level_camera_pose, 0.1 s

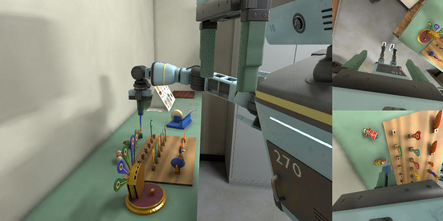R -135 338 1100, -2 100 -3, 99 1 -17, 3. L 78 40 306, 0 100 0, -20 0 98, 110. Base. Camera 525, 0 28 96, 100 1 0
R466584525498600497599501483003 L520510326500600500480500598110 B500500500

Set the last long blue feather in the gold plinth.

R461584512496599487599501483000 L520510327500600500480500598110
